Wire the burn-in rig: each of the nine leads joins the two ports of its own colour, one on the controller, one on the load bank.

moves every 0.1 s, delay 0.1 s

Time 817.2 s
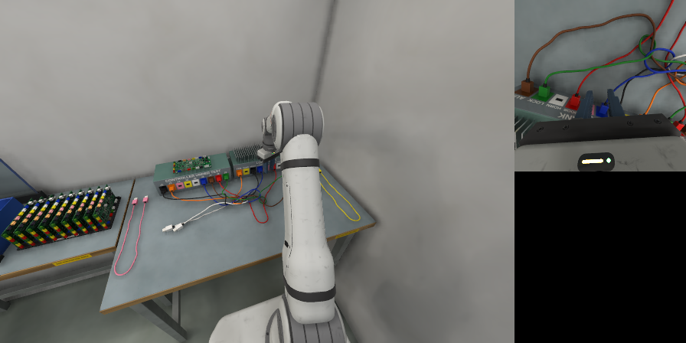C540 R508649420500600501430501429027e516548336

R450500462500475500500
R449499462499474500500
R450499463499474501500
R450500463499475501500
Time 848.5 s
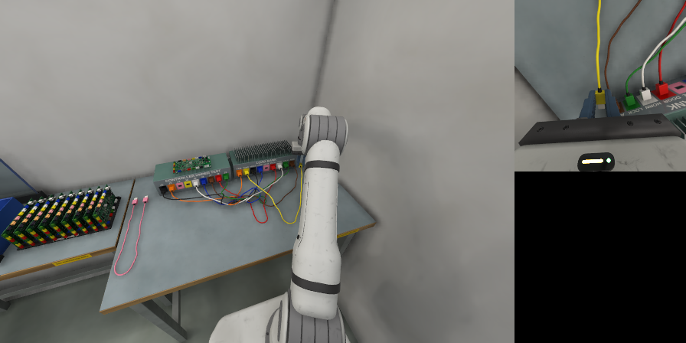C540 R548651434500600502400500502017e535559347

R438499483500496500500
R438500483500495501500
R438500483500495501500
R437500483500495500500
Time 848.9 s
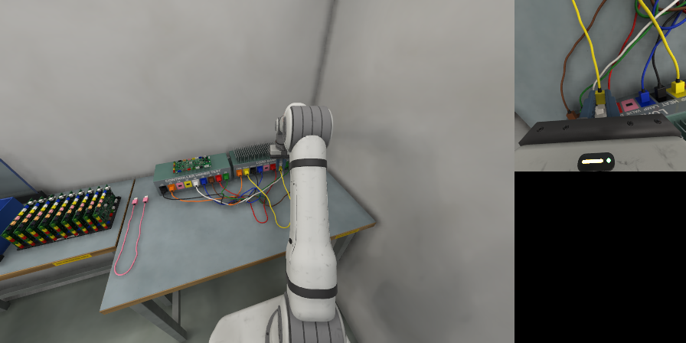C540 R521651427500600502400500495017e523553341

R437499483500496500500
R438499483499496501500
R438499483499495501500
R437500483500495500500
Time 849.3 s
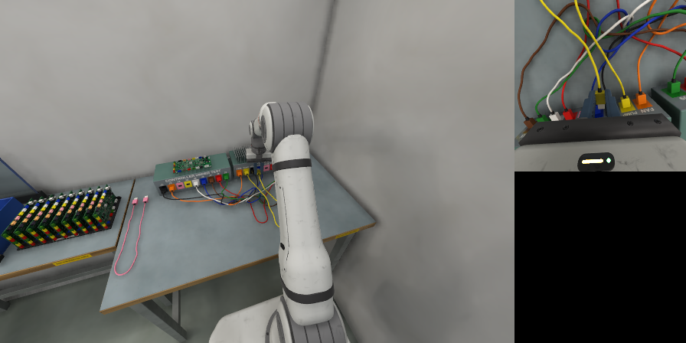C540 R494651419500600502401500488017e510550337

R437500483500495500500
R438500483500496501500
R438500483500496501500
R438500483500495500500
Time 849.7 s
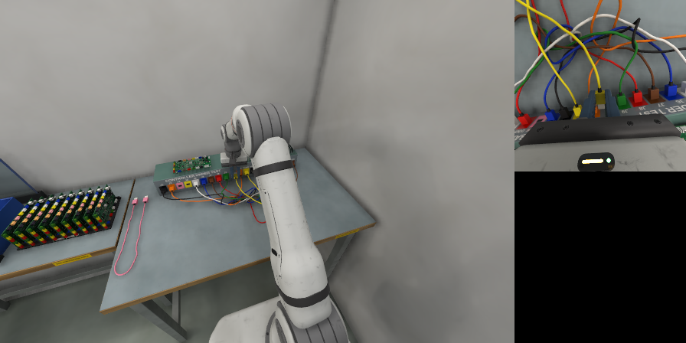C540 R471651413500600502401500483017e501550335

R438500483500495500500
R438500484500495501500
R438500484500496501500
R439500484500496501500
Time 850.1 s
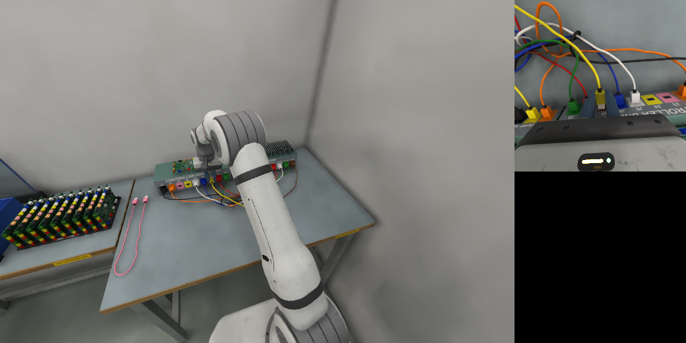C540 R440651405500600502403500475017e486555332

R444502484500496500500
R453506487500496500500
R471515492
R489521497
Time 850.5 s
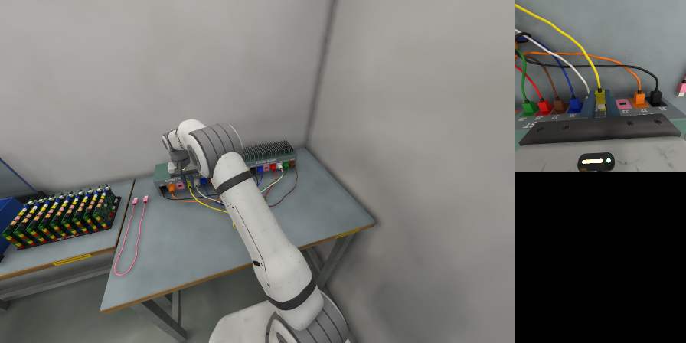C540 R421654400500600502405501470017e475561331

R499515500
hold
hold
hold
hold
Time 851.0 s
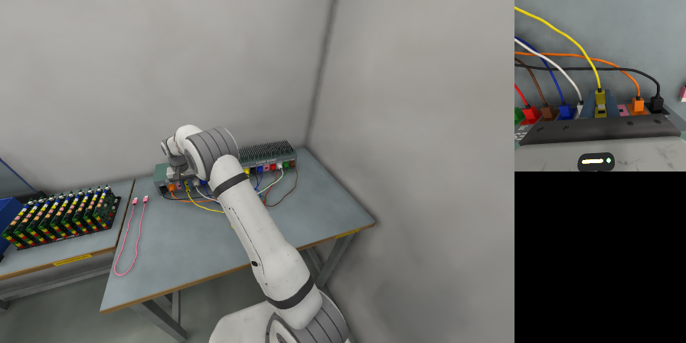C540 R420658400500600502405500470017e474563332

R499500503
R498500507
R498500508
R498500507
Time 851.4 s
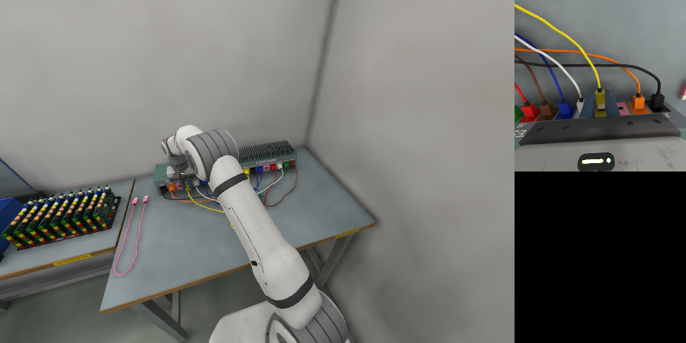C540 R420658402500600502405500470017e474565333

R497500511501500500500
R495499516
R496499514
hold
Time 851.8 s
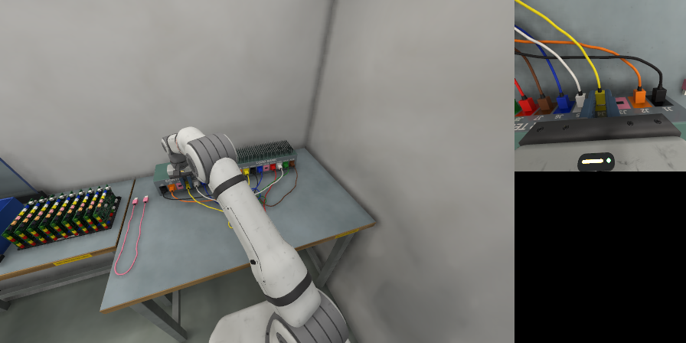C540 R419658406501600500405501470017e472569337

R499500503
R500500499
R501500498
R501499498
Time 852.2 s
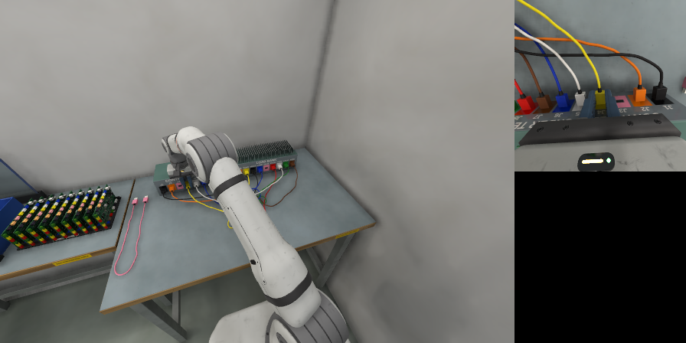C540 R419658405500600503405500470017e473567335

hold
hold
R501499498499500500510
hold
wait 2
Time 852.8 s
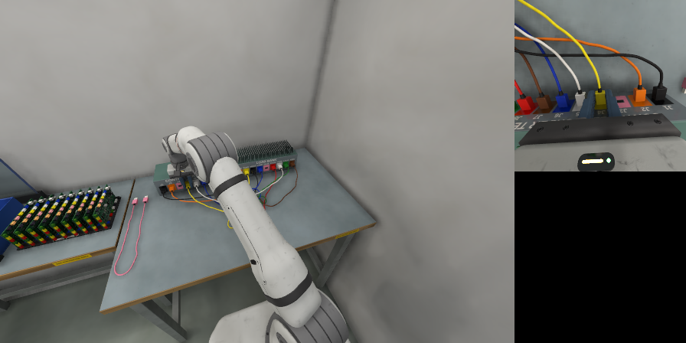C540 R419658405499600502405500470024e473567335

R499493499
R499480499
R488475495
R469481487
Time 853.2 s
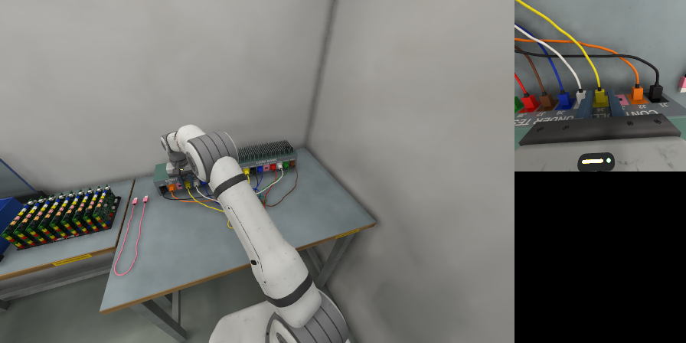C540 R418653405499600502405500470027e473565334

R453491480
R447497478499500499500
R447500478
R446501477499501500500
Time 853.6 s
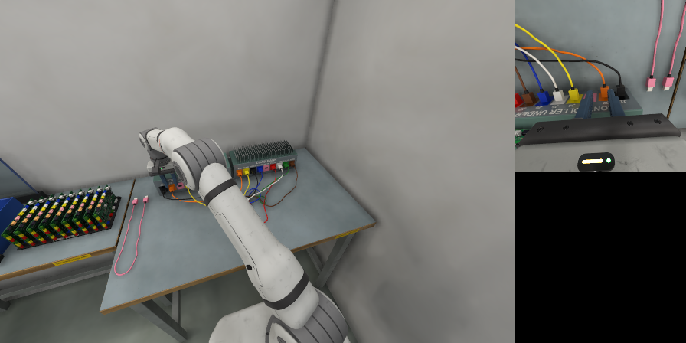C540 R399649397500600501405501470027e461574331

R451500478
R459500483
R473500489
R488500495
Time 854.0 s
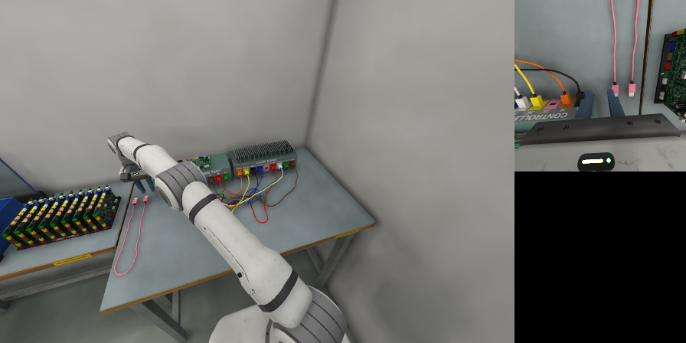C540 R380649388500600501404501471027e451589329

hold
hold
hold
hold
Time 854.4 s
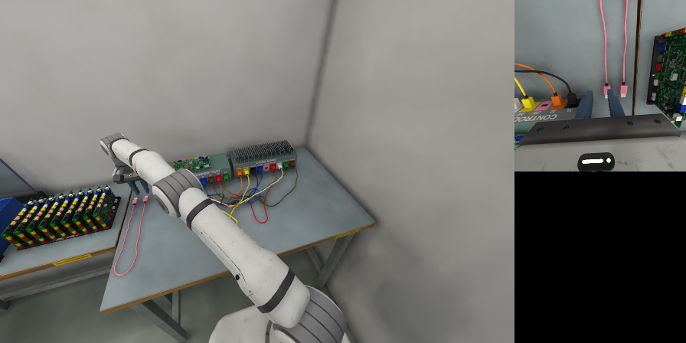C540 R378649388500600501404500471027e450590329

hold
hold
R501500500
hold
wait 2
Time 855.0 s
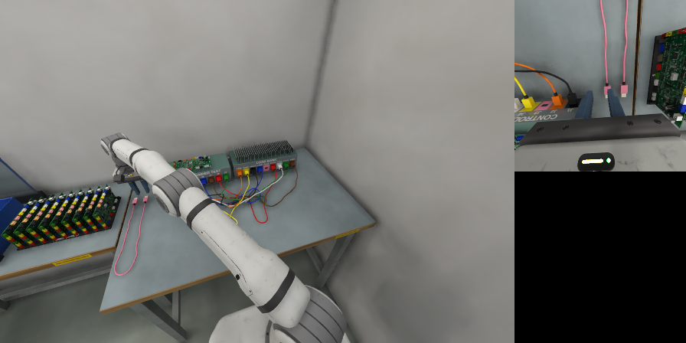C540 R378649388500600501404500471027e451589329

R497504501503500501500
R493509502507500502500
R490513502511501503500
R489516503513501504500
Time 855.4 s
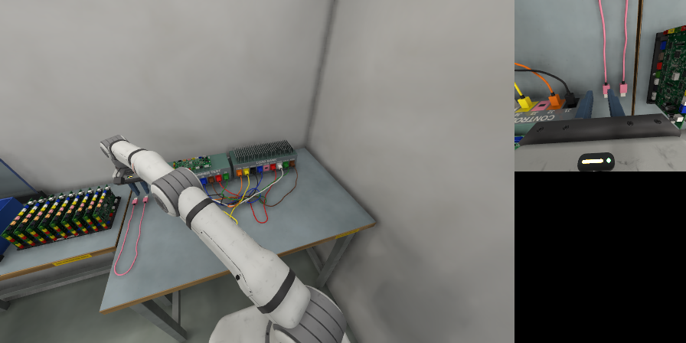C540 R376652389498600507404500471027e450586326

R492523504509500503500
R496529506504500502500
R498528506
R499520504500500500473
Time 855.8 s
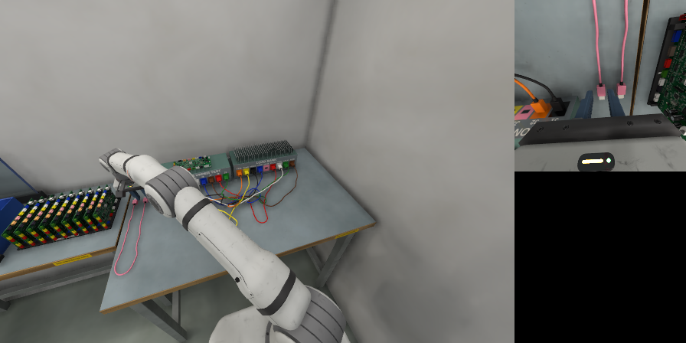C540 R373663390495598518404500472027e449587326

R499510501
R499503501
hold
hold
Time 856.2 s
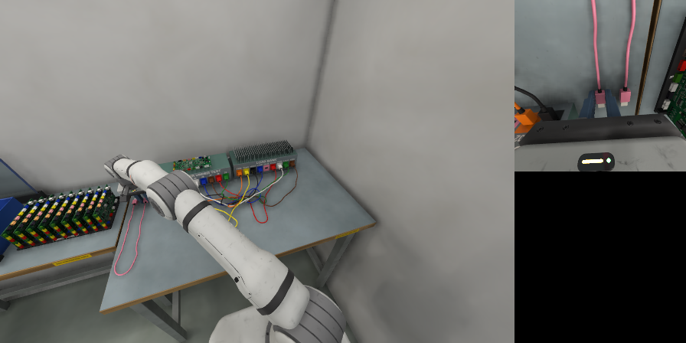C540 R373666391495598518404500472017e449589326

hold
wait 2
R500483499
R501467499
R509461497495500499500
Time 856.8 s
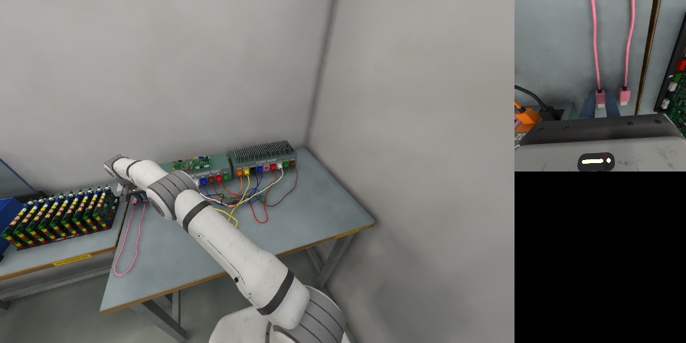C540 R373662391495598518404500472017e450586325

R521468495490500497500
R538481497488500496500
R553492499489499496500
R562498506494499498500
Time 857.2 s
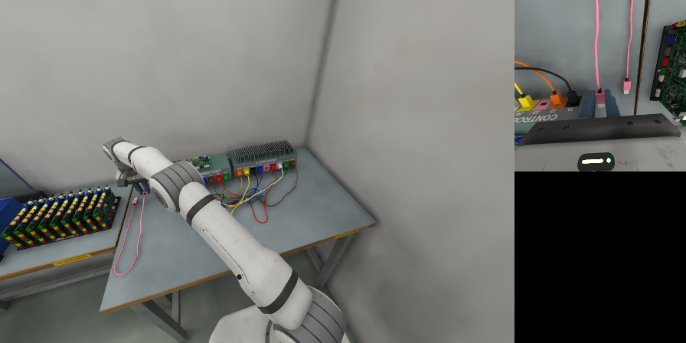C540 R381651390498600507404500472017e454580327

R563500512501499500500
R553501516509500503500
R538505517514500504500
R521514512510500502500
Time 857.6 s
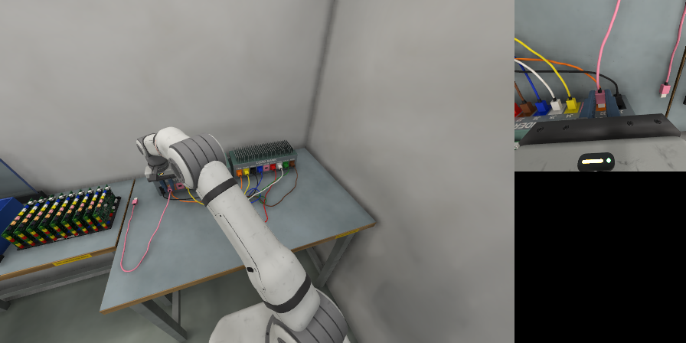C540 R408651395496599510404499471017e471559326

R508521505505500501500
R501516502
R500505500
hold
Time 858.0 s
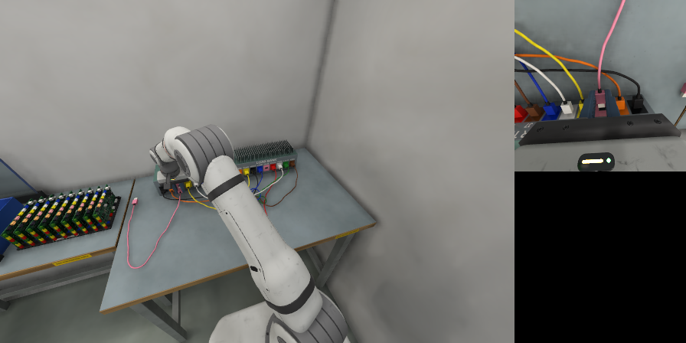C540 R412658397495598517404500470017e472559326

hold
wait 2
R499501503
R497502506
R497501508
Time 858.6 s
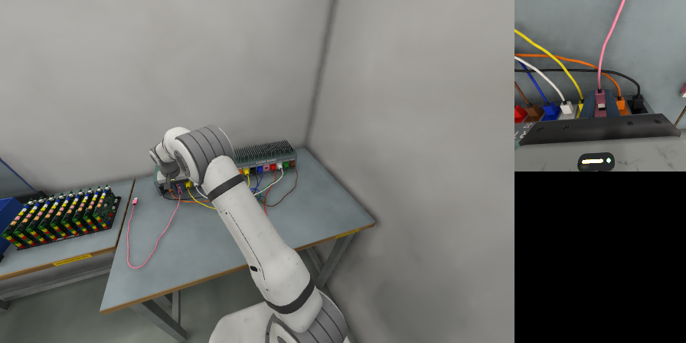C540 R412658398495598517404500470017e471560327

R498500508
R497499511
R495500515
R496500515500500500500
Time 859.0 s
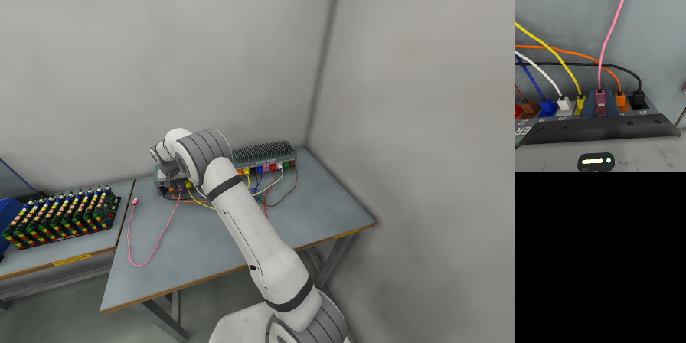C540 R411658402495598517405500470017e471563329

hold
R499500504
R501500500
R501500499
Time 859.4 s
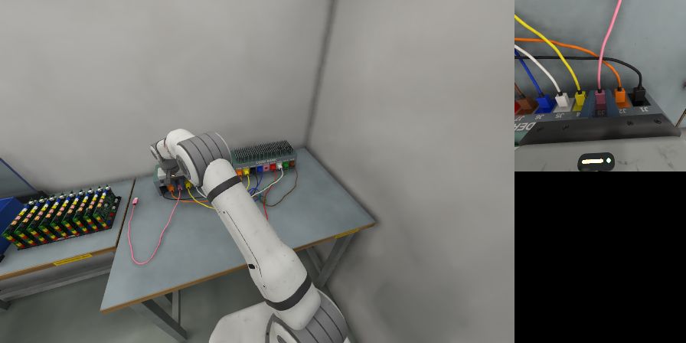C540 R410658403495599515405500470017e470564330

hold
R501500499
hold
R501500499500500500510
hold
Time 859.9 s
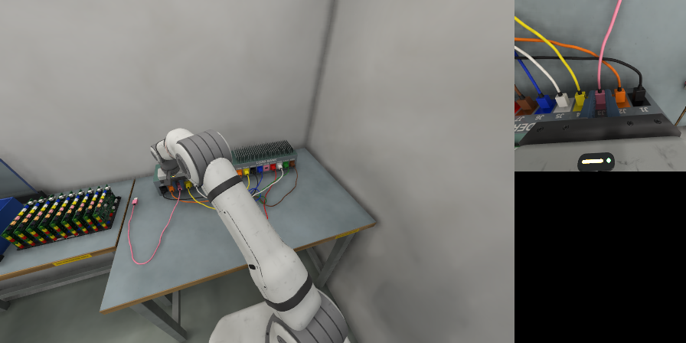C540 R410658403494598517405500470017e471563329

hold
hold
R500497500
R499487500
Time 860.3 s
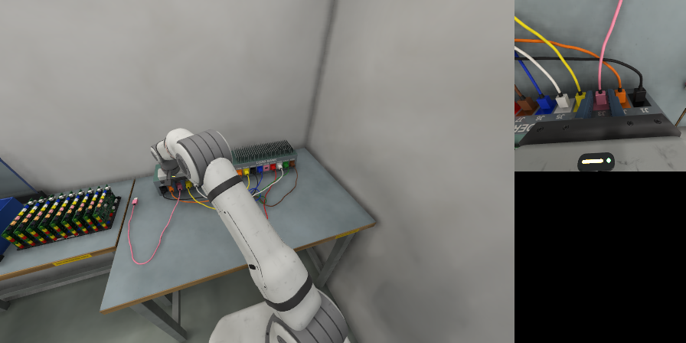C540 R410658403495598517405500470027e471563329

R496477498
R482477489498500499500
R466485479495500498500
R455494474494501498500
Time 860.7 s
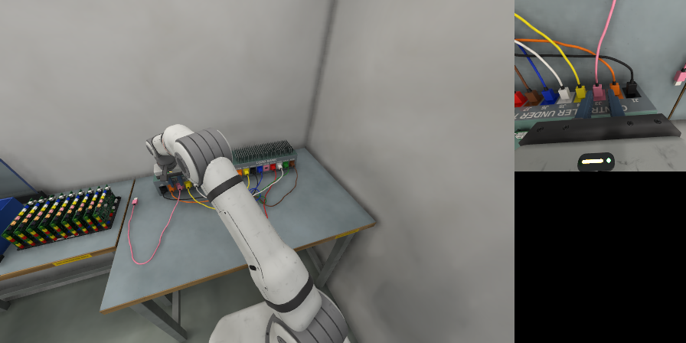C540 R405650400495599515405500470027e467564327

R452498473493501498500
R451500472493500498500
R452501472494500498500
R459500476495501499500
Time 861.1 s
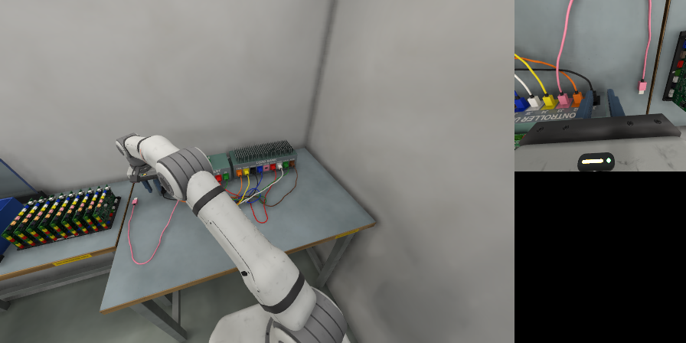C540 R385649388499600505404500471027e454578326

R469500482496500499500
R483500490497500499500
hold
R500499500
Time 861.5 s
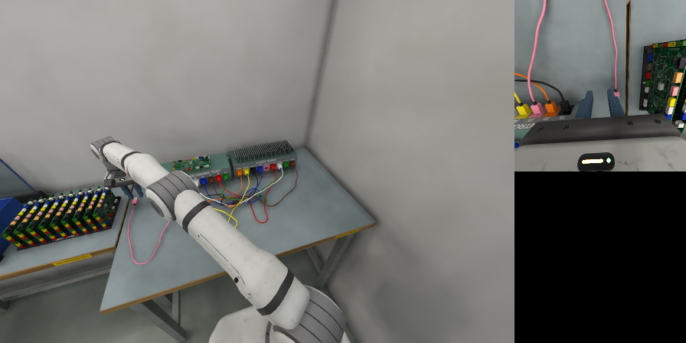C540 R374649381501600500404501472027e448590326

hold
hold
R501500499
R502499498
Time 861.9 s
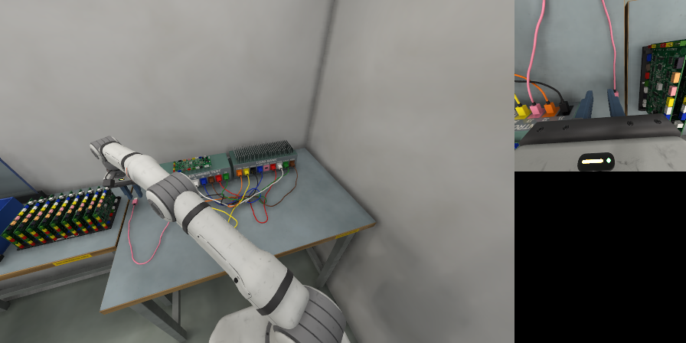C540 R374649381500600500404500472027e448590326

R501499498
hold
hold
hold
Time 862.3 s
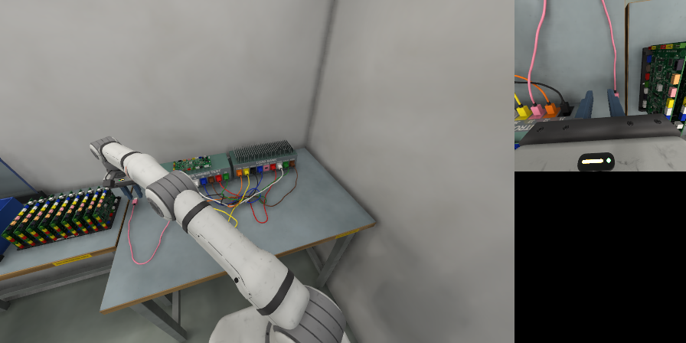C540 R374649381500600500404500472027e448589326

hold
R500500500500501501500
hold
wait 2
R492503503506500501500
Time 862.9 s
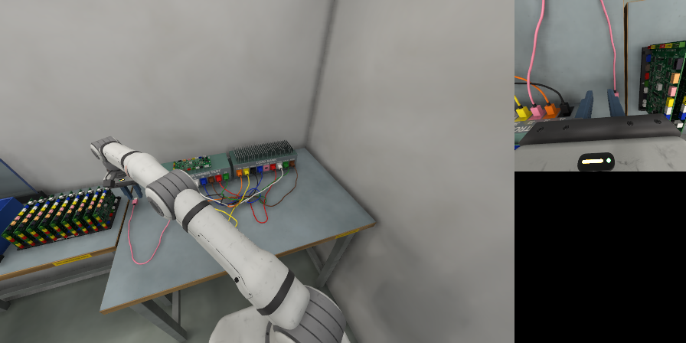C540 R374649381500600500404499473027e449588326

R484507506511500503500
R478511507514500504500
R478513509515500504500
R481522511513499503500
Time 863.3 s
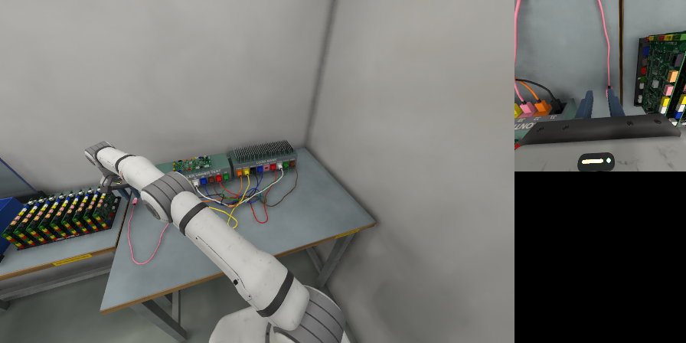C540 R367653384496599515404500473027e446588322

R486530511508499503500
R493530510504500502500
R497522507
R499512503
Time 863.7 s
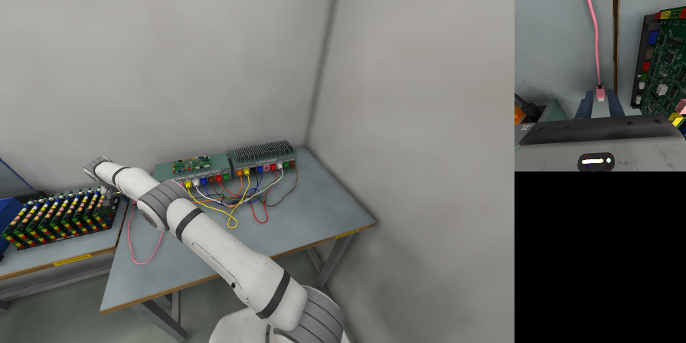C540 R362664388492596526404500472027e443595322

hold
hold
R500499500500500500473
hold
